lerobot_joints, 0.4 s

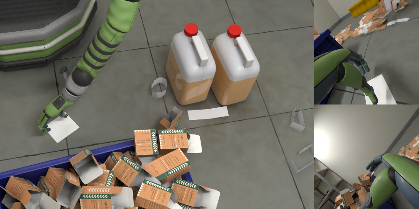R joints 41 82 4 92 -64 -87 69, 644 -251 281, 52 85 9, 83 -53 20, 118, tips 15 -28 141, 23 110 144, 6 110 144. L joints 18 85 9 92 -53 -14 -28, 560 74 62, 1 -5 -100, -49 87 -4, 66, tips 15 0 145, 23 -81 144, 6 -81 144. Torso joints 22. Camera 1466 59 1765, -46 20 -86, 23 97 10
{"right_j1.pos": 40.6, "right_j2.pos": 82.2, "right_j3.pos": 4.0, "right_j4.pos": 91.9, "right_j5.pos": -64.2, "right_j6.pos": -86.9, "right_j7.pos": 68.8, "right_grip.pos": 100, "right_thumb_x.pos": 15.1, "right_thumb_y.pos": -27.7, "right_thumb_z.pos": 140.8, "right_index_x.pos": 23.2, "right_index_y.pos": 110.2, "right_index_z.pos": 143.8, "right_middle_x.pos": 6.2, "right_middle_y.pos": 110.4, "right_middle_z.pos": 143.8, "left_j1.pos": 17.6, "left_j2.pos": 84.6, "left_j3.pos": 8.7, "left_j4.pos": 91.9, "left_j5.pos": -52.8, "left_j6.pos": -14.4, "left_j7.pos": -28.3, "left_grip.pos": 56, "left_thumb_x.pos": 15.3, "left_thumb_y.pos": 0.0, "left_thumb_z.pos": 145.3, "left_index_x.pos": 23.1, "left_index_y.pos": -81.1, "left_index_z.pos": 143.7, "left_middle_x.pos": 6.0, "left_middle_y.pos": -81.1, "left_middle_z.pos": 143.7, "t1.pos": 22.0}

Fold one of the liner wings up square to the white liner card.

{"right_j1.pos": 40.6, "right_j2.pos": 82.2, "right_j3.pos": 4.0, "right_j4.pos": 91.8, "right_j5.pos": -64.3, "right_j6.pos": -86.9, "right_j7.pos": 68.9, "right_grip.pos": 100, "right_thumb_x.pos": 15.1, "right_thumb_y.pos": -27.7, "right_thumb_z.pos": 140.8, "right_index_x.pos": 23.2, "right_index_y.pos": 110.1, "right_index_z.pos": 143.8, "right_middle_x.pos": 6.2, "right_middle_y.pos": 110.4, "right_middle_z.pos": 143.8, "left_j1.pos": 19.1, "left_j2.pos": 91.6, "left_j3.pos": 10.1, "left_j4.pos": 83.0, "left_j5.pos": -55.7, "left_j6.pos": -10.0, "left_j7.pos": -27.4, "left_grip.pos": 56, "left_thumb_x.pos": 15.2, "left_thumb_y.pos": 0.0, "left_thumb_z.pos": 145.2, "left_index_x.pos": 23.0, "left_index_y.pos": -81.2, "left_index_z.pos": 144.3, "left_middle_x.pos": 6.0, "left_middle_y.pos": -81.5, "left_middle_z.pos": 144.2, "t1.pos": 22.1}
